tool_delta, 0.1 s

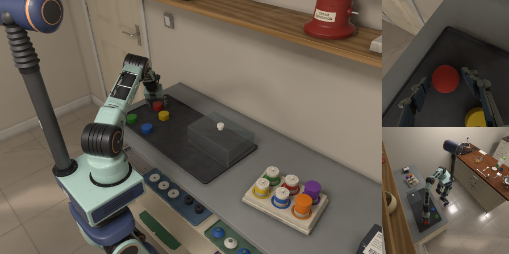R -240 1025 1647, 1 85 52, 100 1 -3, 75. Base. Camera 1865, -3 59 81, 100 5 0

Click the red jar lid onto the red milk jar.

R500500500500500500472 B500500500
